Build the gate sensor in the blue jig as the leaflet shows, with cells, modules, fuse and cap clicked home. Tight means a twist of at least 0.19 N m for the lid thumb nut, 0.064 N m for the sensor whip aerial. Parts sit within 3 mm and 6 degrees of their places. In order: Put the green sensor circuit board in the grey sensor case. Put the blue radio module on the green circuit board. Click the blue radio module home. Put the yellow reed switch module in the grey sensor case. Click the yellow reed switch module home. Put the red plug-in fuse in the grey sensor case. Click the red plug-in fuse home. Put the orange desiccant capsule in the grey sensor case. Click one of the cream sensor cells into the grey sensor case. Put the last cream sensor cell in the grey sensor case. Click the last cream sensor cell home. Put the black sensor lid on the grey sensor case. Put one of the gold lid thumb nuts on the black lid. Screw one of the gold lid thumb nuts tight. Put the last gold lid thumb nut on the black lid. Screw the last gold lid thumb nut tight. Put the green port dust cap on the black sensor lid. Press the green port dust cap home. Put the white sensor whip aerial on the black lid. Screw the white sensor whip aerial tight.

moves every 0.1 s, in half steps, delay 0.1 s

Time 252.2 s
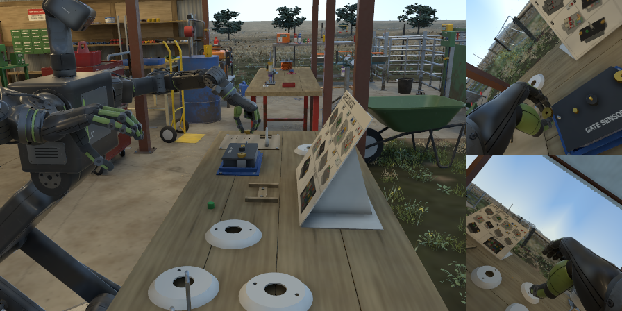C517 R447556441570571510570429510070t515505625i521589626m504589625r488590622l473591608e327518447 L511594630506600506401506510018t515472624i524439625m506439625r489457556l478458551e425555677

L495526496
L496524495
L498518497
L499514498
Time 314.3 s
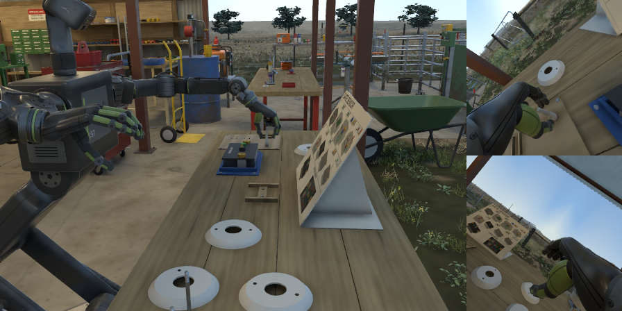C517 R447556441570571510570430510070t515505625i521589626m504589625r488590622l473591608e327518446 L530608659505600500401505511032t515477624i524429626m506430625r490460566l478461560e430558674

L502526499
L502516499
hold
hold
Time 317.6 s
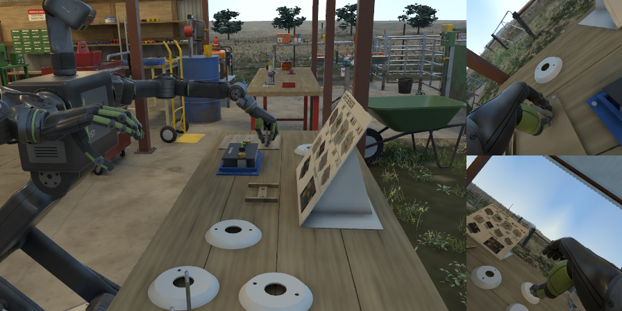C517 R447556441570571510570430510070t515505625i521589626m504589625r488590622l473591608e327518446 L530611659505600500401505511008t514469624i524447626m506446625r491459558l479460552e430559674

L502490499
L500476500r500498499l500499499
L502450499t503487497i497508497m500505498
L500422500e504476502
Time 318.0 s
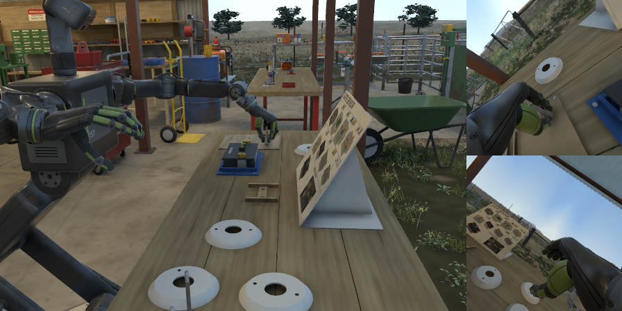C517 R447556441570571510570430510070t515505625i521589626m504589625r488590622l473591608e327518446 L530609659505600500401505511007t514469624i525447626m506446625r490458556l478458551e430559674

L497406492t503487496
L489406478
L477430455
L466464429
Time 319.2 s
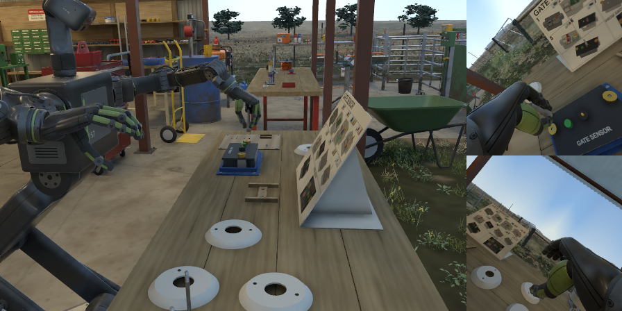C517 R447556441570571510570429510070t515505625i521589626m504589625r488590622l473591608e327518447 L510587616506600499401506511008t515469624i524447626m506446625r490457556l478458551e432553673

L476512446
L490508475
hold
hold
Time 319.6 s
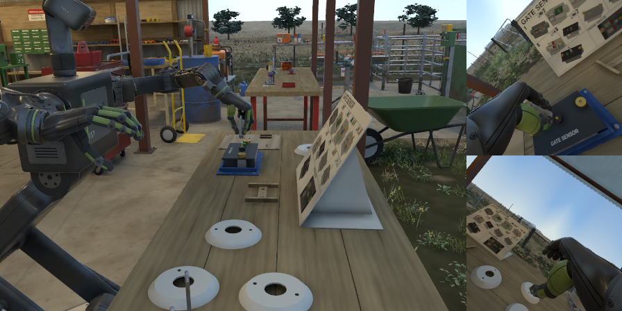C517 R447556441570571510570430510070t515505625i521589626m504589625r488590622l473591608e327518447 L505589606506600498401506511008t515469624i524447626m506446625r490457556l478458551e435553672

hold
hold
hold
hold
L501510502497500500500
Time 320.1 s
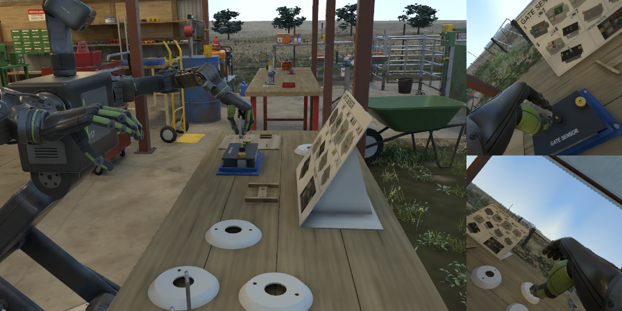C517 R447556441570571510570429510070t515505625i521589626m504589625r488590622l473591608e327518447 L505589607505600498401506511008t515469624i524447626m506446625r490457556l478458551e435553672

L501522502494500499500
L502526499494500499500
L502522499496500498500
L502516499
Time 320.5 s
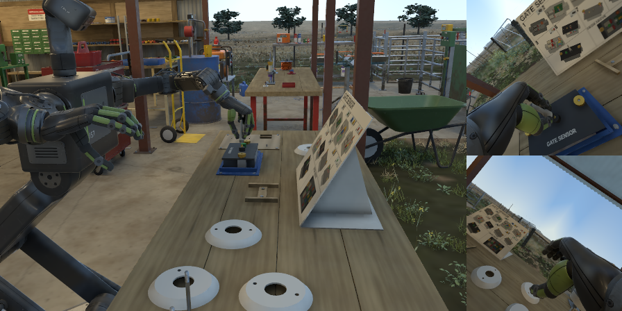C517 R447556441570571510570429510070t515505625i521589626m504589625r488590622l473591608e327518447 L506593606506600495401507511008t515469624i524447626m506446625r490457556l478458551e433554673

L500510500
L500506500
hold
hold
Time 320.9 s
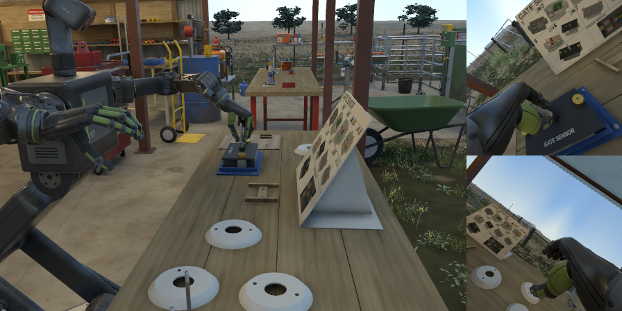C517 R447556441570571510570429510070t515505625i521589626m504589625r488590622l473591608e327518447 L506596606507600495401507511008t515469624i524447626m506446625r490457556l478458551e433555673

hold
L501502502t501487496i498509496m500504498
L500504500
hold
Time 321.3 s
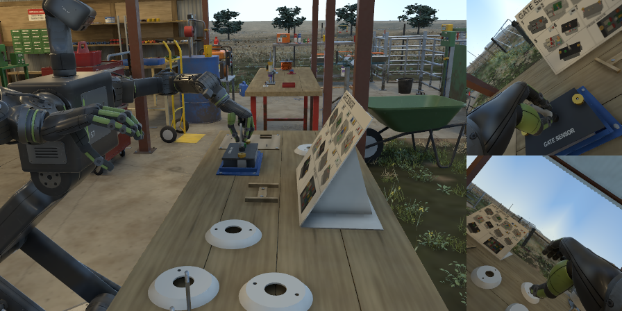C517 R447556441570571510570429510070t515505625i521589626m504589625r488590622l473591608e327518447 L506596607507600495401507511007t515469624i524447626m506446625r490457556l478458551e433555673

hold
hold
hold
L501500502
L501502502
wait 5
Lt501494499i498505499m500503499
Lt500501500i500501500m500501500
Lt500502500i500498500m500498500
Lt500504500i500496500m500496500
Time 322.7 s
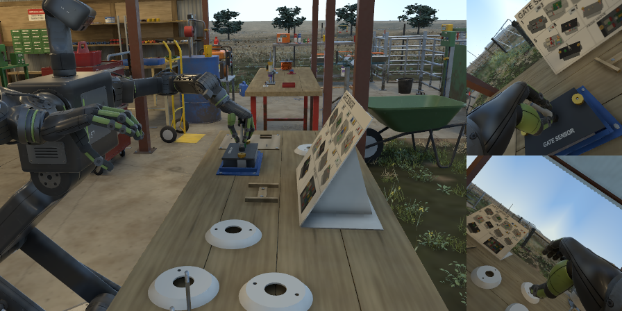C517 R447556441570571510570429510070t515505625i521589626m504589625r488590622l473591608e327518447 L506596606507600495401508511009t515470624i525446626m507445625r490457556l478458551e433556673

Lt500510500i500485499m500486500r500501502l500501501
Li500481499m500485500r500503503l501503503
L502500499t500503500i499487499m500490500r500502506l500501504
Li499497500r500501504l500501503
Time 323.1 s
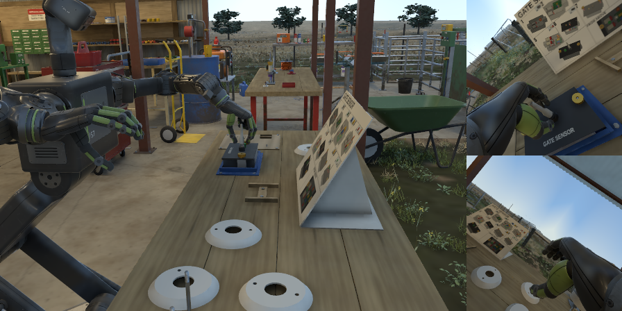C517 R447556441570571510570429510070t515505625i521589626m504589625r488590622l473591608e327518447 L505597607507600495401507511033t515479624i525430625m506432625r490459558l478460553e433556673

Lt500497500r500500503l501501506
Lr500500502
Lr500500502
Lr500500502
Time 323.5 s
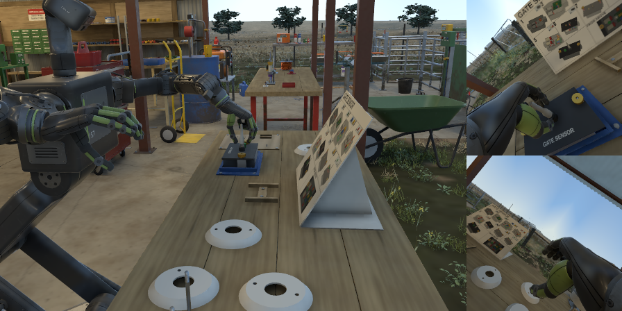C517 R447556441570571510570429510070t515505625i521589626m504589625r488590622l473591608e327518447 L506597607507600495401507511030t515476624i524430626m507430625r490460564l479461559e433556673

Lr500500502
Lr500500502
Lr500500502
L500500503492502503500
L499500508483502507500
L499500516475500510500
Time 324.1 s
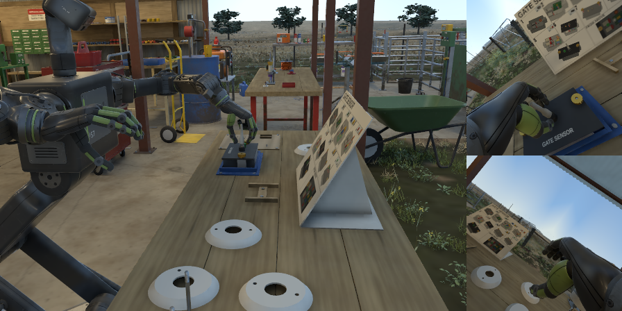C517 R447556441570571510570429510070t515505625i521589626m504589625r488590622l473591608e327518447 L505597607504599489401506511030t515476624i524430626m507430625r490460566l479461559e431556674

L499500516471500511500
L498500514470502510500
L499500513471502511500
L494500519477502509500
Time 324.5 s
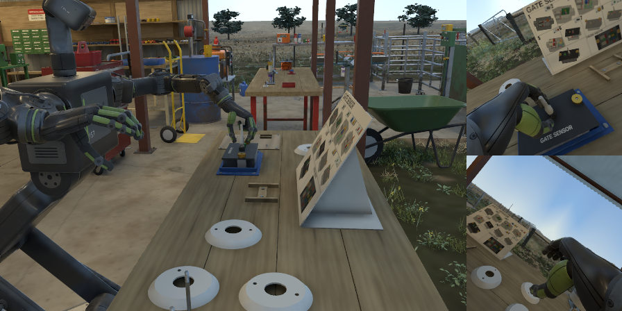C517 R447556441570571510570429510070t515505625i521589626m504589625r488590622l473591608e327518447 L504597609497594467401501511030t515476624i524430626m507430625r490460566l479461559e424556677

L482500530
L478500521
L486498488
L493500463500500500500
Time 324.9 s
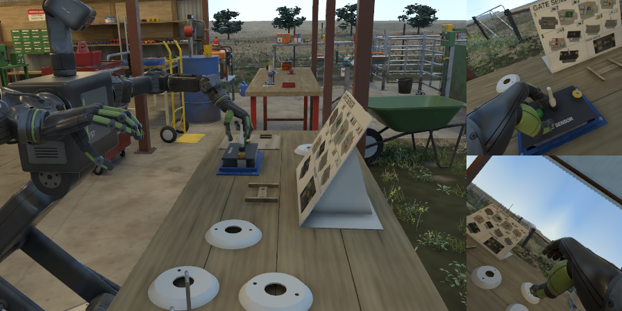C517 R447555441570571510570429510070t515505625i521589626m504589625r488590622l473591608e327518447 L501597612496593463401500511031t515476624i523429626m507430625r490460566l479461559e419555679

L494500450
L491502440i501504499
L488502439
L498500457i500504499m501505499
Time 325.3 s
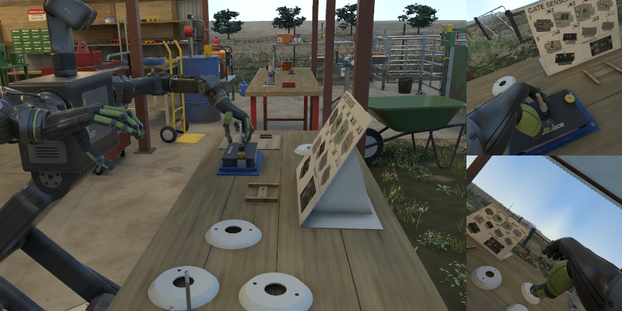C517 R447556441570571510570430510070t515505625i521589626m504589625r488590622l473591608e327518447 L500597602496593463401500511032t515476624i524431625m506426626r490460566l479461559e424556677

L524500492500500500500i500500501
L534500537i500499501
L525502578
L503500579
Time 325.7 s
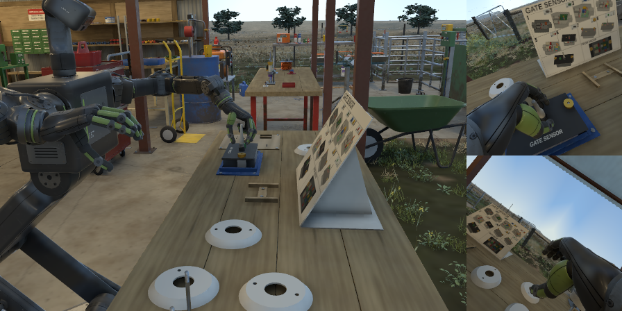C517 R447556441570571510570429510070t515505625i521589626m504589625r488590622l473591608e327518447 L504597606496593463401500511030t515476624i524431626m507431625r490460566l479461559e426557676

L480500544m500499500
L474498499
L483498470
L494500457
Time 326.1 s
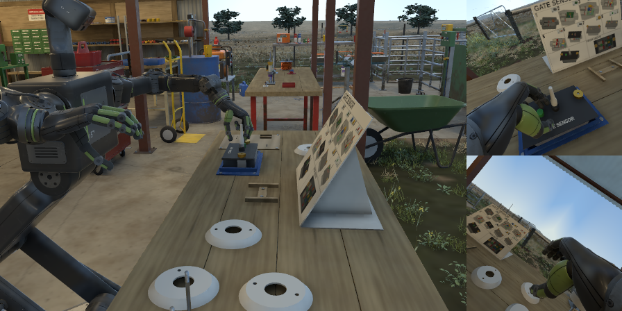C517 R447555441570571510570429510070t515505625i521589626m504589625r488590622l473591608e327518447 L501597613496593462401500511030t515476624i524431626m507430625r490460566l479461559e418555679

L495502449
L491502440i502503499e530500490
L488502439i501508498
L498500457i500504499m500506500
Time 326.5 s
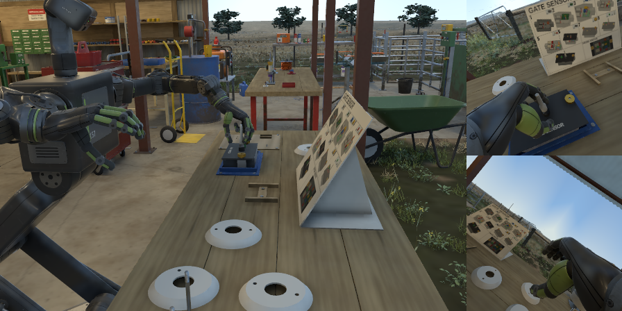C517 R447556441570571510570430510070t515505625i521589626m504589625r488590622l473591608e327518447 L501597604497593462401501510034t515476624i524430625m506424626r490460566l479461559e423555678

L523500494i500501500
L534500537i500499501m500501500
L524500577
L503500579
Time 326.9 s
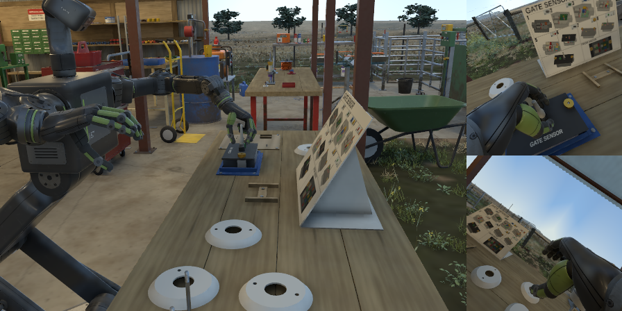C517 R447556441570571510570430510070t515505625i521589626m504589625r488590622l473591608e327518447 L505597609496593463401500511030t515476624i524431626m507431625r490460566l479461559e424556677

L482498543
L476498500
L483500470
L494500457
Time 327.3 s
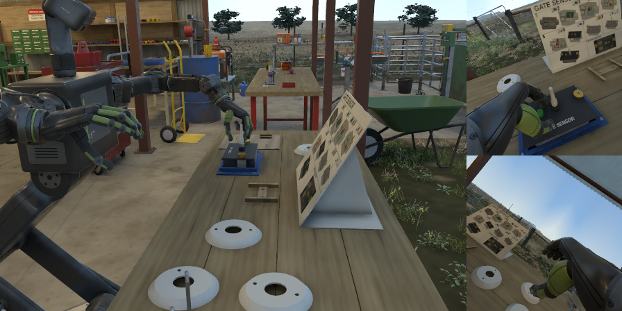C517 R447555441570571510570429510070t515505625i521589626m504589625r488590622l473591608e327518447 L501597613496593462401500511030t515476624i524431626m507431625r490460566l479461559e418555679

L492500449
L489502441
L489502441i501508499
L500502456i500505499m500505500
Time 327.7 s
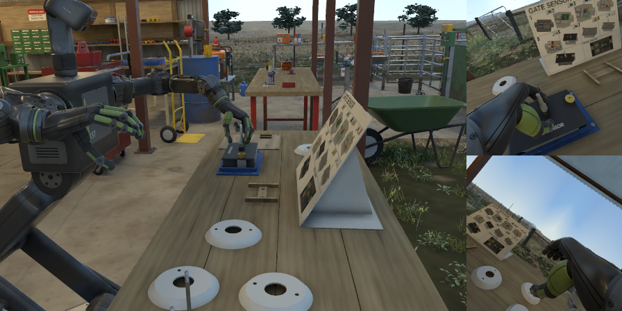C517 R447556441570571510570430510070t515505625i521589626m504589625r488590622l473591608e327518447 L500597603496593462401500511033t515476624i524430626m507426626r490460566l479461559e424556677

L521500492i500501499m500506499
L531500537m500501500
L525500578i500499500
L504500581
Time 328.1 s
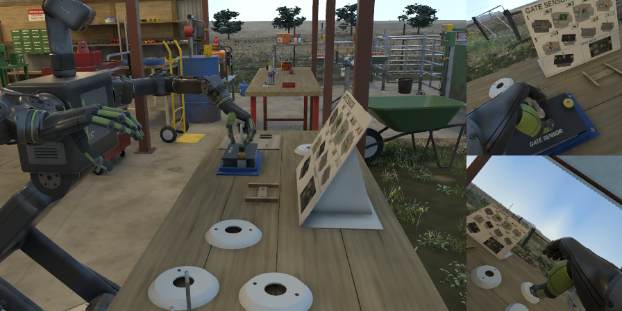C517 R447556441570571510570429510070t515505625i521589626m504589625r488590622l473591608e327518447 L504597606496593463401500511029t515476624i524431625m506431625r490460566l479461559e426556676

L482498543
L474498499
L483500470
L494500457
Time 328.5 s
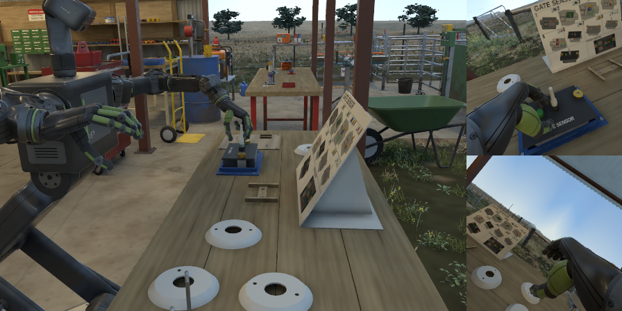C517 R447555441570571510570429510070t515505625i521589626m504589625r488590622l473591608e327518447 L501597613496593462401500511030t515476624i524431625m506431625r490460566l479461559e418555679

L494500447
L492504449
L490504465
Li500506500
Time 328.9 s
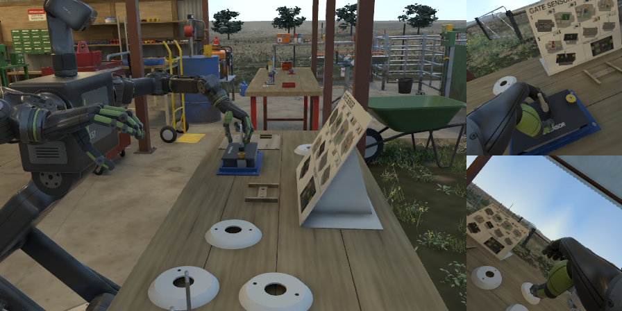C517 R447556441570571510570430510070t515505625i521589626m504589625r488590622l473591608e327518447 L501596606497593463401501510033t515476624i524429625m506426626r490460566l479461559e422556678

L494502492i500502500m500507498
Li500500501m500510498
Li500499500m500511497
Lm500512497
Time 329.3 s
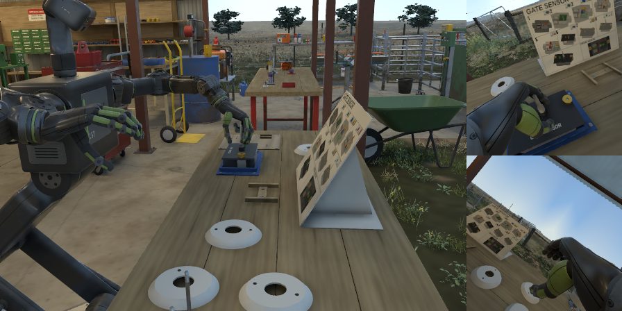C517 R447556441570571510570430510070t515505625i521589626m504589625r488590622l473591608e327518447 L501596605496593462401501511033t515476624i524431626m506424627r490460566l479461559e423556677

L495502489m500513496e506494498
L493500470m499514497
L502500472m499514496
L524500495m499509498
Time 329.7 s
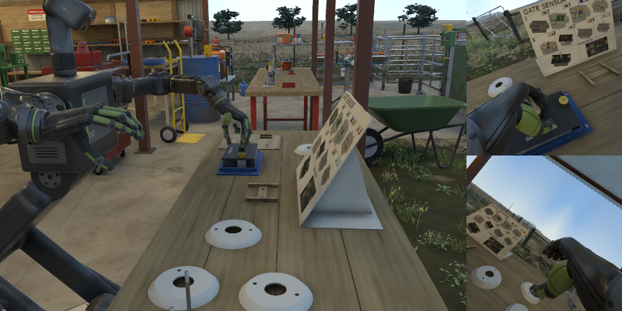C517 R447556441570571510570429510070t515505625i521589626m504589625r488590622l473591608e327518447 L500597601496593462401500511027t515476624i524431626m506437623r490460566l479461559e426556676

L533500535m500497501
L524500577m500493502
L504500584m500493502
L481498546
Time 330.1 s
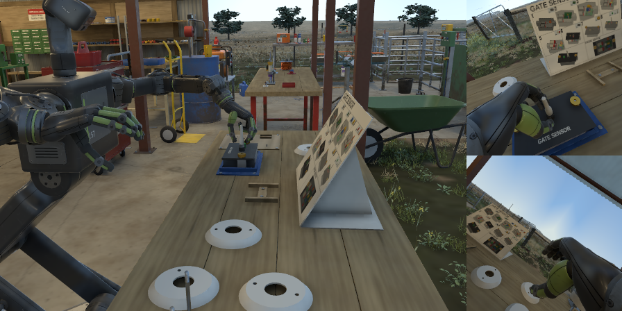C517 R447556441570571510570430510070t515505625i521589626m504589625r488590622l473591608e327518446 L504597613496593462401500511029t515476624i524431626m506432625r490460566l479461559e421555678

L476500500
L483500470
L494500457
L495500449
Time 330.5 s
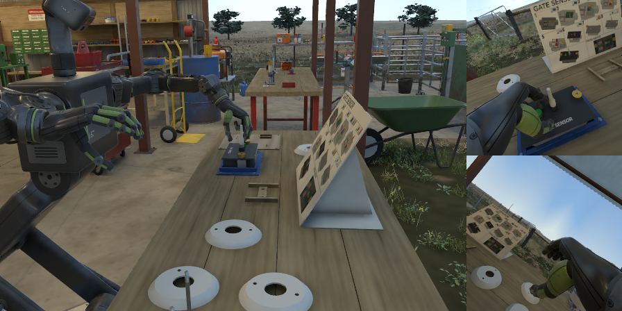C517 R447555441570571510570429510070t515505625i521589626m504589625r488590622l473591608e327518447 L501596612497593463401501510031t515476624i522430626m506430626r490460566l479461559e419555679

L491502440
L489502441i501508499
L498500457m501504499
L521500492i500501500m501506498
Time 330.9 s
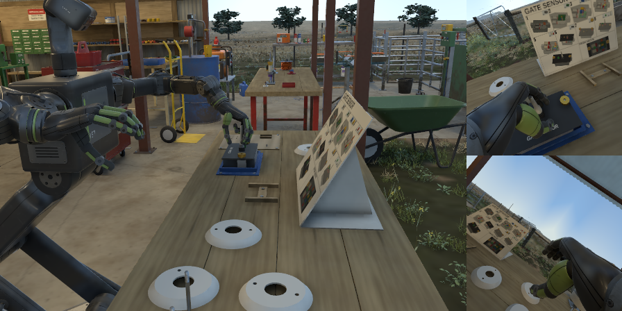C517 R447556441570571510570430510070t515505625i521589626m504589625r488590622l473591608e327518447 L500597601496593463401500511030t515476624i524432625m506429626r490460566l479461559e426556676

L533498535i500499500m500502499
L524500577
L503500579
L482500543
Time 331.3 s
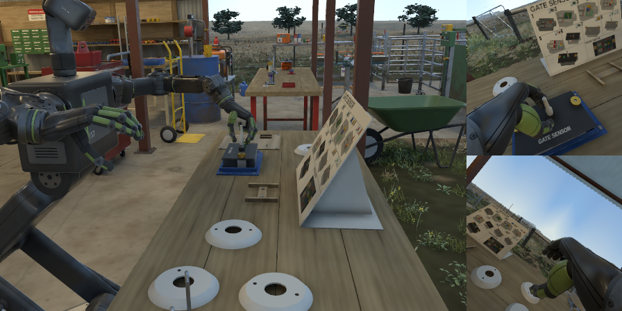C517 R447556441570571510570430510070t515505625i521589626m504589625r488590622l473591608e327518447 L505597611496593463401500511030t515476624i524431625m506431625r490460566l479461559e424556677

L476498500
L484498472
L494500457
L494502447
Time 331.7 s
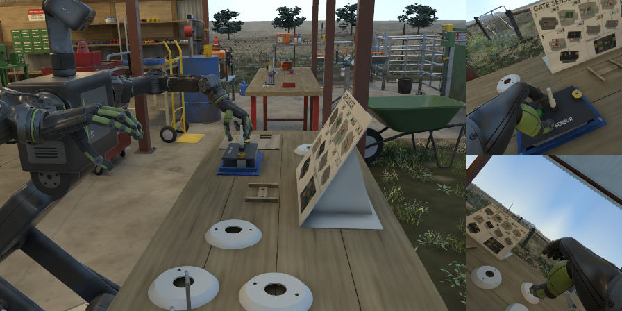C517 R447555441570571510570429510070t515505625i521589626m504589625r488590622l473591608e327518447 L501596612497593463401501510029t515476624i522432625m506431625r490460566l479461559e419555679

L491504437i502498501m500499501e532502489
L489504434e533498488
L501504450i502504500e531502488
L519500486i500502500m501505499
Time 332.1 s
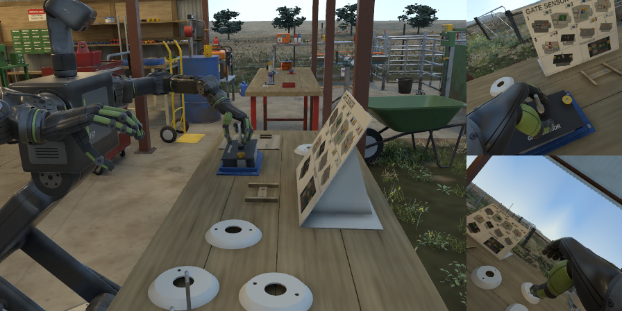C517 R447556440570571510570430510070t515505625i521589626m504589625r488590622l473591608e327519447 L501597600496593463401500511031t515476624i524430626m506429626r490460566l479461559e426556676

L531500537
L523502580m500501500
L503500582
L482498543
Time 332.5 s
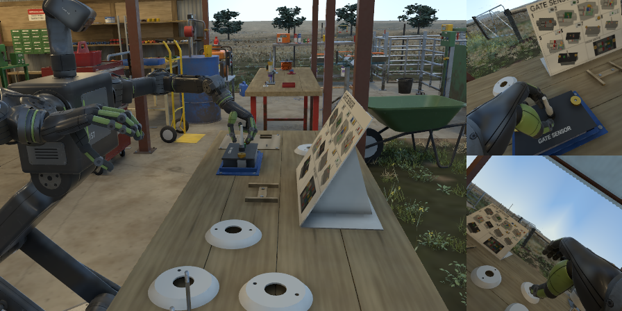C517 R447556441570571510570430510070t515505625i521589626m504589625r488590622l473591608e327518447 L504597613496592462401500511030t515476624i524431626m506431626r490460566l479461559e421555678

L476498498
L485500469
L494500457
L492500449
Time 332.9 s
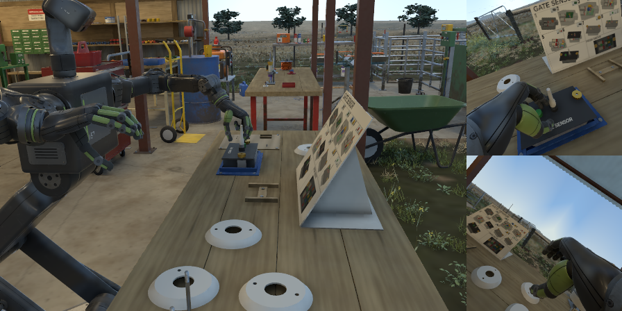C517 R447555441570571510570429510070t515505625i521589626m504589625r488590622l473591608e328518447 L501596612497593463400501509029t515476624i521433625m506431626r490460566l479461559e419555679

L491504437i502498500
L489508427i503498501
L501506450
L521502488i501501500m501504499
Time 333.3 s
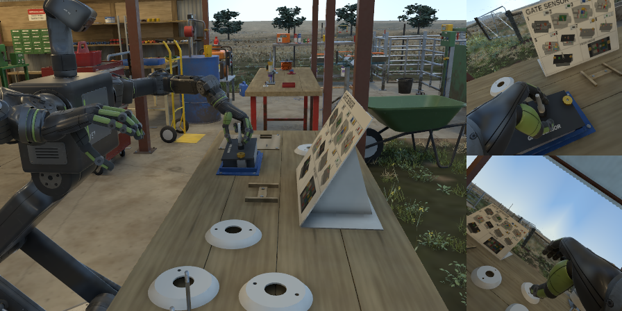C517 R447556441570571510570430510070t515505625i521589626m504589625r488590622l473591608e327519447 L500596601496593462401500511032t515476624i523430625m506429626r490460566l479461559e424556677

L531500537i500501500
L522502578
L503500582
L482498543
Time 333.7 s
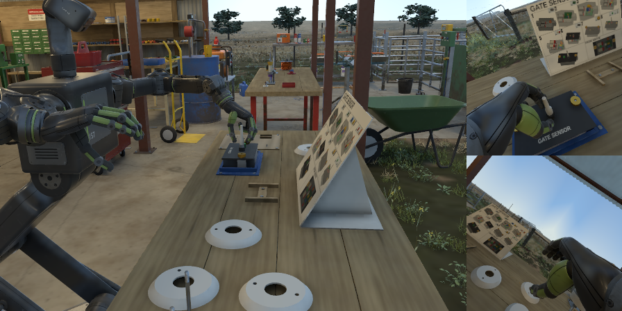C517 R447556441570571510570430510070t515505625i521589626m504589625r488590622l473591608e327519447 L504597613496593462401500511030t515476624i524431626m507431626r490460566l479461559e421556678

L476498498
L483500470
L493500460
L495500449
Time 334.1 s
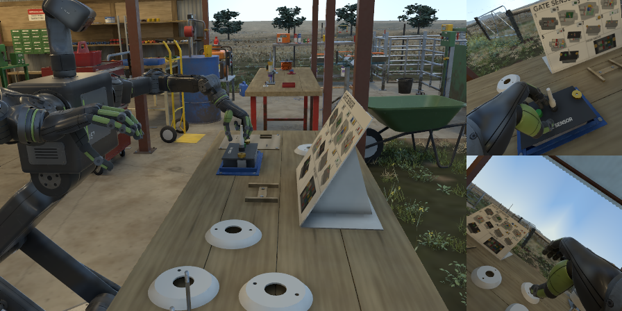C517 R447555441570571510570429510070t515505625i521589626m504589625r488590622l473591608e328518447 L501596612497593463400501510029t515476624i521432625m507431626r490460566l479461559e419555679

L491504447
L491508457i503499500
hold
Li501504499
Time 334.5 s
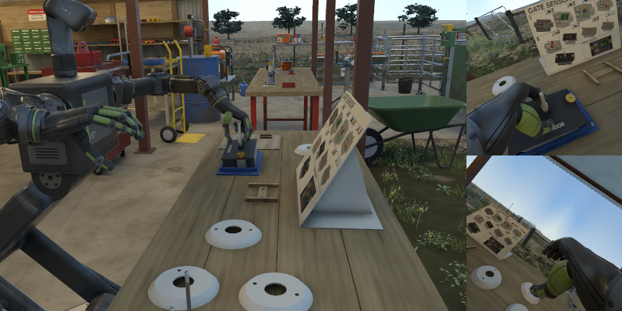C517 R447556441570571510570430510070t515505625i521589626m504589625r488590622l473591608e327519447 L501597606497593463401501510032t515476624i524429626m506428626r490460566l479461559e423556678

L495500494i500502500
L494500482m501504499
L493500463m501505499
L503500463e526500488
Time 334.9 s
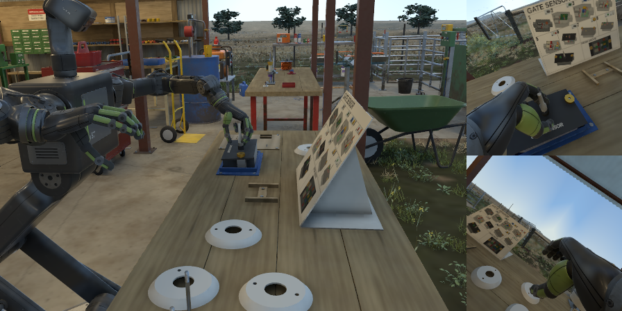C517 R447555441570571510570430510070t515505625i521589626m504589625r488590622l473591608e327518447 L500597603496593462401500511031t515476624i524431625m506427626r490460566l479461559e424556677

L523500491m500506498e523498488
L533500535m499500500e498494501
L524502577
L509500567506496501500m500498501
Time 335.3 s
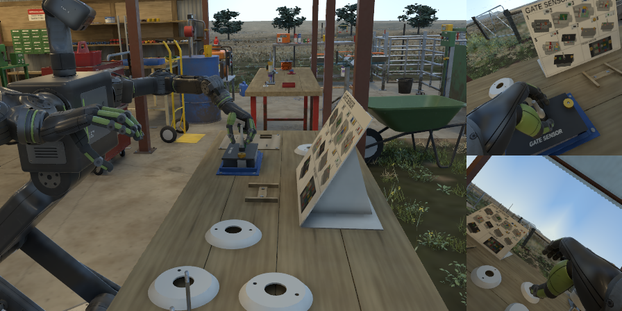C517 R447556441570571510570429510070t515505625i521589626m504589625r488590622l473591608e327518446 L505597609496593463401500511029t515476624i524431625m506432625r490460566l479461559e424555677

L500498510516490501500
L499496471524486500500
L503496470526484498500
L504498482526484498500
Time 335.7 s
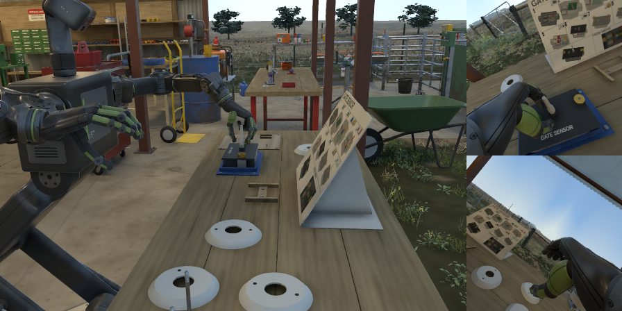C517 R447556441570571510570429510070t515505625i521589626m504589625r488590622l473591608e327518447 L505597608498597476400499502030t515476624i524431625m506431625r490460566l479461559e428555675

L503500488526484498500
L503500490527484500500
L502498489526484501500
L503498490520486500500
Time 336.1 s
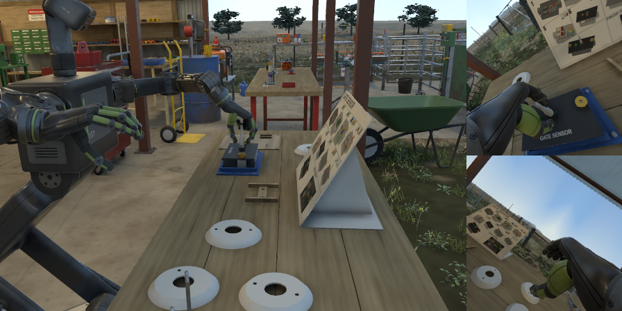C517 R447556441570571510570429510070t515505625i521589626m504589625r488590622l473591608e327518447 L505597607500600493400499491030t515476624i524431625m506431625r490460566l479461559e436555671

hold
hold
hold
hold
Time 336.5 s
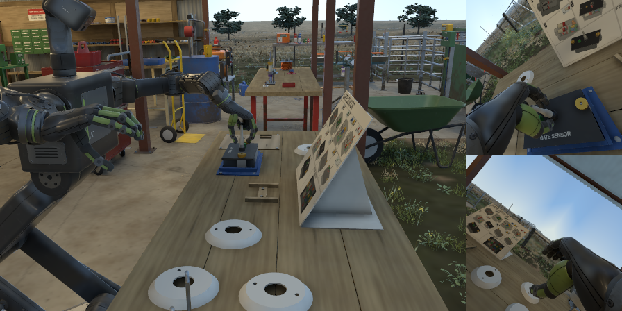C517 R447556441570571510570429510070t515505625i521589626m504589625r488590622l473591608e327518447 L505597606500600500401500487030t515476624i524431625m506431625r490460566l479461559e441555668

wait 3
L500500500t500495500i500505500m500505500
L499500498
Li500505500m500505500
Lt500496500i500505500m500506500
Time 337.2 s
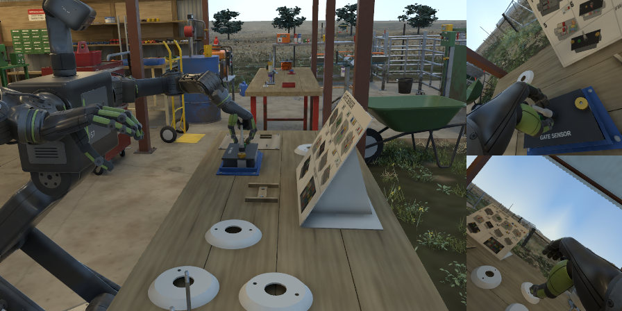C517 R447556441570571510570429510070t515505625i521589626m504589625r488590622l473591608e327518447 L505597606500600500401500487021t515472624i524435625m506435625r490460566l479461559e441555668

Lt500496500i500505500m500505500
Lt500496500i500505500m500506500
Lt500496500i500506500m500506500
Lt500498500i500505500m500506500
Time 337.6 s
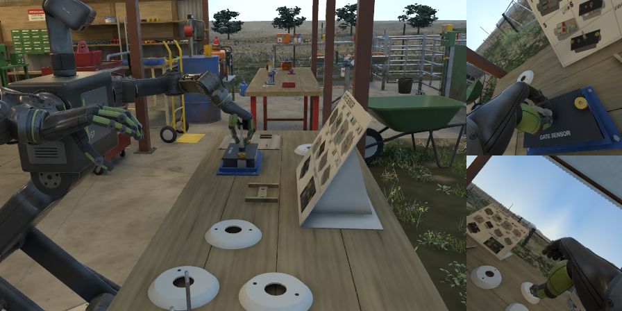C517 R447556441570571510570429510070t515505625i521589626m504589625r488590622l473591608e327518447 L505597606500600500401499487013t515468624i524440626m506441626r490460566l479461559e441555668

Lt500501500m500501500
Lt501492497i499504498m499504497r500500499
L500502500t502483495i498507497m499507496r500500497l500500498
Lt502480493i498508496m499509495l501500497
